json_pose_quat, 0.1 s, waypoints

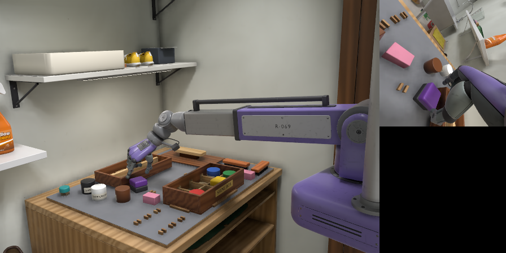R 769 233 81, 38 -4 -92, 10 100 0, 39, tips 15 8 122, 15 87 122, 6 36 87, -9 31 78, -18 32 70. Base. Camera -305 890 535, 74 -63 -22, -66 -75 -3
{"arm": {"position": [0.769, 0.233, 0.081], "rotation": [0.196, 0.049, 0.979, -0.011], "gripper": 0.039, "thumb": [0.015, 0.008, 0.122], "index": [0.015, 0.087, 0.122], "middle": [0.006, 0.036, 0.087], "ring": [-0.009, 0.031, 0.078], "little": [-0.018, 0.032, 0.070]}, "base": [0.000, 0.000, 0.000]}

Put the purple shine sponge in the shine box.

{"arm": {"position": [0.768, 0.233, 0.060], "rotation": [0.195, 0.049, 0.980, -0.009], "gripper": 0.040, "thumb": [0.015, 0.007, 0.122], "index": [0.015, 0.088, 0.123], "middle": [0.006, 0.036, 0.086], "ring": [-0.009, 0.032, 0.078], "little": [-0.018, 0.033, 0.070]}}
